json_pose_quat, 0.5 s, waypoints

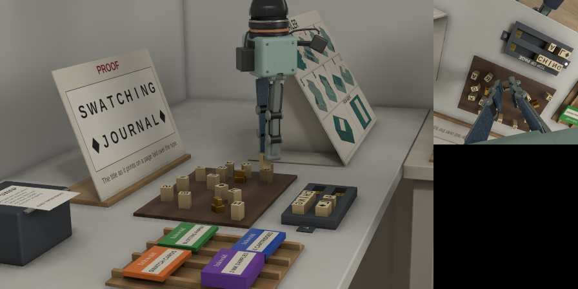R 464 102 84, 1 -1 -100, -73 68 -1, 17. Camera -37 1144 377, 49 -84 -24, -87 -49 -3
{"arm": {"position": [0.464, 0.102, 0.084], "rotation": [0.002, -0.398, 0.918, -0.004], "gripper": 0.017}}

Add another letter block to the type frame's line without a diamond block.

{"arm": {"position": [0.387, 0.123, 0.077], "rotation": [0.000, -0.725, 0.689, 0.000], "gripper": 0.011}}
